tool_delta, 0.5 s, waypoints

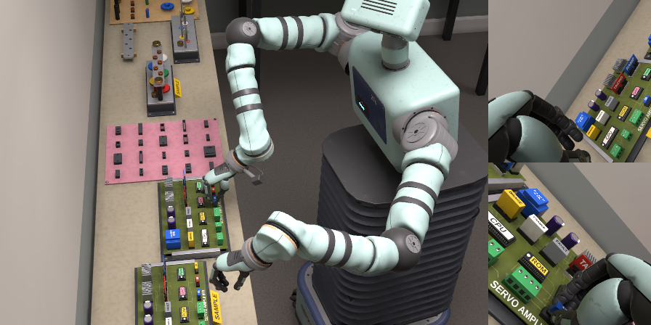R -77 1315 1316, -8 100 -1, -99 -8 -9, 0, tips 12 32 104, 20 44 105, 5 45 105. L -25 1136 891, 0 100 0, 99 0 -14, 10, tips 13 -28 105, 18 -51 105, 4 -51 106. Base. Camera 2160, 0 67 74, 100 0 0

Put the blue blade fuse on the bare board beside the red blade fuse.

R500499505500500500501t501514495i499494498m499493496 L501500500500500500499i500500501m500500500 B500500500
